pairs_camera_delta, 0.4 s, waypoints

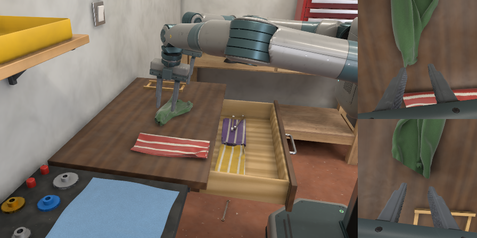R 15 -177 1326, -16 92 36, -97 -22 13, 45. L -48 -49 1070, -13 85 52, 97 22 -13, 45. Base. Camera 1333, 1 -89 -45

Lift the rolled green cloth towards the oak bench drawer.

R: position x=+15 y=-27 z=+2 rotation rx=-3.0 ry=-0.3 rz=+0.6 | L: position x=+8 y=-15 z=-23 rotation rx=+0.8 ry=+0.2 rz=-0.5 | base forward=+0 left=+0 turn_left=+0.0
